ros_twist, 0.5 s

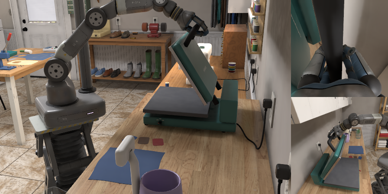R 346 545 404, 59 60 -54, 77 -24 59, 0, tips 0 -6 122, 4 0 123, 0 5 124, -5 0 121. Camera 1377 -312 605, -82 45 -34, 49 87 -3

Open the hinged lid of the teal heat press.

twist: {linear: {x: 0.009, y: 0.008, z: 0.002}, angular: {x: 0.00, y: 0.00, z: 0.00}}
gripper: {position: 0.000}
thumb: {thumb_x: 0.000, thumb_y: -0.052, thumb_z: 0.035}
index: {index_x: 0.073, index_y: -0.001, index_z: 0.064}
middle: {middle_x: 0.000, middle_y: 0.074, middle_z: 0.065}
ring: {ring_x: -0.064, ring_y: -0.001, ring_z: 0.053}
